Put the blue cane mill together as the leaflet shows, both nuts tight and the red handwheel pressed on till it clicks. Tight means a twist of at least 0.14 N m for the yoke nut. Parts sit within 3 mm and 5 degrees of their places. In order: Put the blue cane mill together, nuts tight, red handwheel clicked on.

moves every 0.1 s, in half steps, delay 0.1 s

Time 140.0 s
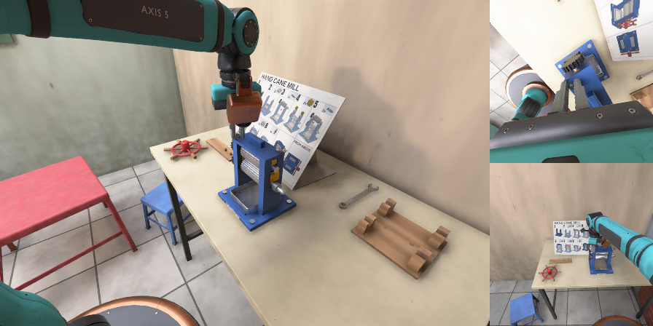C533 R497568377500600500600500500012

R500498496500536500511
hold
hold
R498498500500482500500
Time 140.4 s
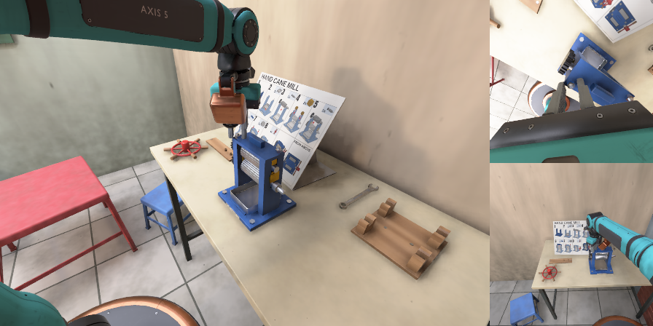C533 R497568377500600500599500484023

R498498500500456500500
R498496498500424500500
R498496498500396500500
R498498498500378500500
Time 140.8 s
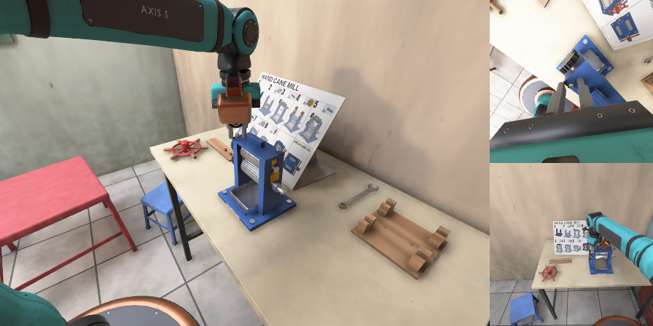C533 R497567377500600500599500515023

R498498500500370500500
R498498499500370500500
R498498499500370500500
R499498498500370500500
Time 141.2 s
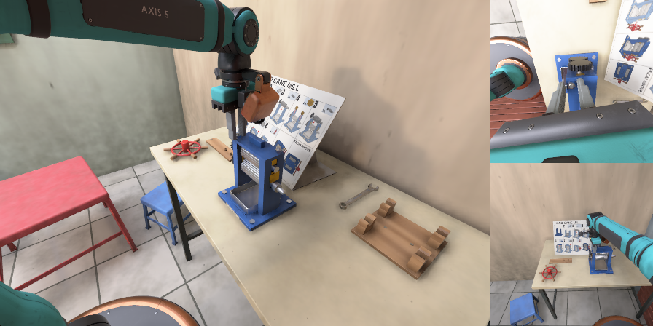C533 R497567377500600500549500587023

R499498498500368500500
R499498498502368499500
R500498498502368500500
R498498498500370500500
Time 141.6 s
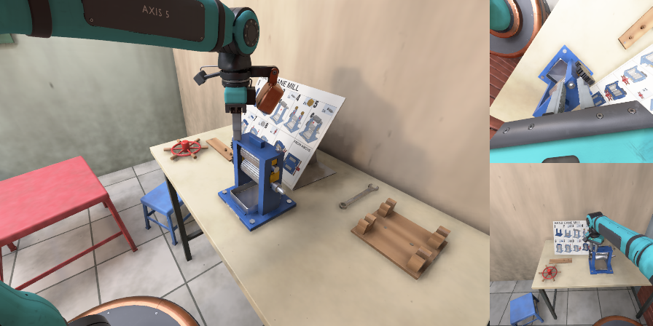C533 R497567377500600500469500595023

R499498497500370500500
R498498499500370500500
R499498499500370500500
R499498498502370499500
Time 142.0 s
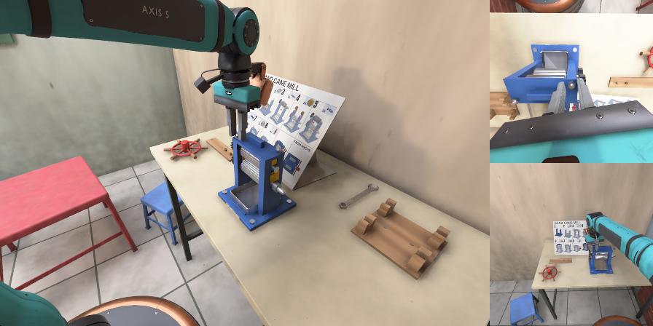C533 R497567377500600500409500542023

R499498498500368500500
R500498498500368502500
R500498498500370502500
R500498498500370500500
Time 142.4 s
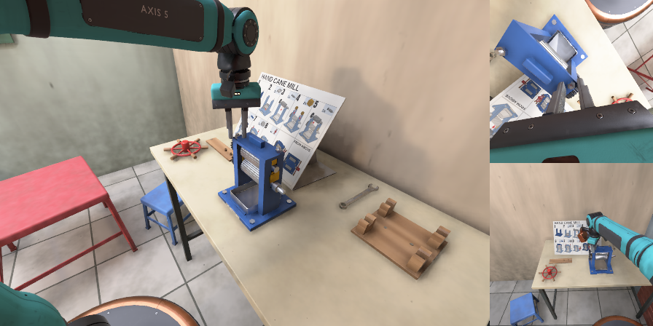C533 R497567377500600500408500462023

R499498497500370500500
R498498499500368500500
R499498499500370500500
R499498498500370500500
